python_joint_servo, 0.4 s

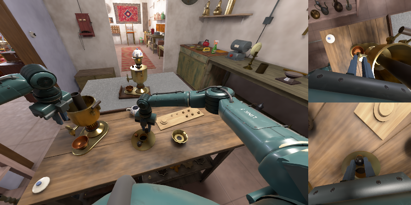R joints 80 19 -100 79 83 -75 -91, 500 -69 44, 0 0 -100, -47 -88 0, 25. L joints 90 50 -83 98 77 -101 -70, 501 292 219, 11 22 -97, 90 -43 0, 15. Torso joints 400. Base. Head -14 38. Camera 113 -21 551, 77 -19 -62, -24 -97 0
right.servo_j([1.400, 0.337, -1.746, 1.374, 1.457, -1.314, -1.581])
right.gripper.move(0.025)
left.servo_j([1.567, 0.874, -1.456, 1.713, 1.345, -1.771, -1.217])
left.gripper.move(0.015)
torso.move(0.400)
base.move(0.000, 0.000, 0.000)
head.move(-0.240, 0.664)

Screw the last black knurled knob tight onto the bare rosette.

right.servo_j([1.377, 0.332, -1.722, 1.364, 1.432, -1.333, -0.739])
right.gripper.move(0.000)
left.servo_j([1.565, 0.873, -1.457, 1.712, 1.343, -1.769, -1.217])
torso.move(0.401)
